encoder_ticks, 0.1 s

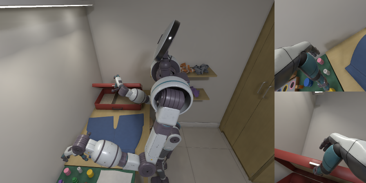R joints 6 18 -10 132 -70 -87 74, 518 -422 347, 53 -66 -54, 1 -63 78, 81, tips 22 7 153, 30 108 155, 6 108 154. L joints 21 18 5 108 19 -86 1, 654 348 155, 0 0 -100, -100 0 0, 119, tips 21 13 152, 30 -130 154, 6 -130 154. Torso joints 568. Base. Camera 121 803 1056, 10 -82 -56, -99 -9 -6
2113,2247,1936,3547,1256,1053,2886,81,22,7,153,30,108,155,6,108,154,2286,2252,2110,3276,2261,1072,2054,119,21,13,152,30,-130,154,6,-130,154,568,0,0,2048

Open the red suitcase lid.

2129,2248,1956,3557,1279,1043,2856,78,22,10,153,30,108,155,6,108,154,2285,2252,2110,3275,2261,1073,2054,119,21,13,152,30,-130,154,6,-130,154,569,0,0,2048
